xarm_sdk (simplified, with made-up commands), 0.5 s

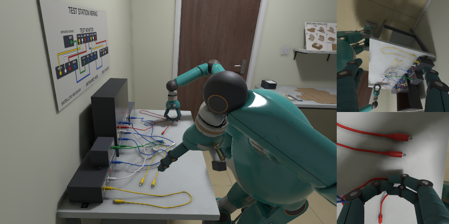R 367 -439 24, -9 7 -99, -98 14 10, 0, tips 0 -9 129, 12 0 131, -12 -6 128. L 350 386 298, 12 -41 -90, 96 26 1, 126, tips 0 75 145, 12 -74 147, -12 -74 147. Base. Camera 418 820 613, -1 -92 -38, -100 0 4
right.set_servo_cartesian([367.4, -439.0, 24.0, 174.3, 3.0, -98.5])
right.set_gripper_position(0)
right.move_thumb(0.0, -8.5, 128.6)
right.move_index(11.5, -0.4, 130.7)
right.move_middle(-11.5, -5.6, 127.5)
left.set_servo_cartesian([350.1, 386.1, 298.4, 179.5, 25.3, 105.0])
left.set_gripper_position(850)
left.move_thumb(0.0, 75.1, 145.4)
left.move_index(11.5, -74.0, 146.6)
left.move_middle(-11.5, -74.0, 146.5)
base.move(0.0, 0.0, 0.0)

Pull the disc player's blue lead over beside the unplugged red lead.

right.set_servo_cartesian([358.5, -448.5, 10.3, 174.3, 2.9, -98.4])
right.move_thumb(0.0, 3.5, 119.7)
right.move_index(11.5, -12.3, 122.3)
right.move_middle(-11.5, -11.1, 123.1)
left.set_servo_cartesian([350.2, 386.1, 298.4, 179.5, 25.3, 105.0])
